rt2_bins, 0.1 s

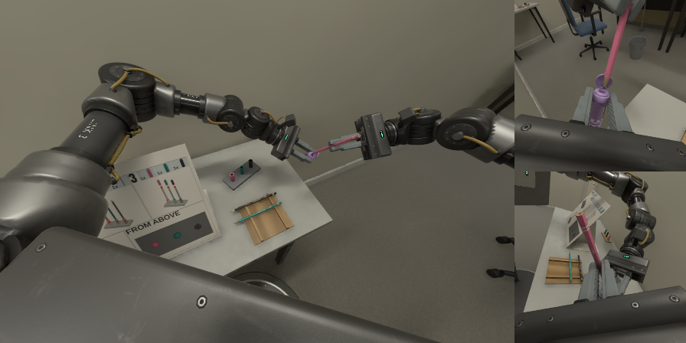R 503 -98 233, -33 92 -22, 74 39 55, 7. L 546 -53 139, 0 -89 -45, -92 18 -36, 23. Base. Head 14 52. Camera 123 19 550, 60 15 -78, 25 -97 0

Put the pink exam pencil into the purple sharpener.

0 128 127 127 129 126 128 255 128 128 128 128 128 128 255 128 128 128 128 128
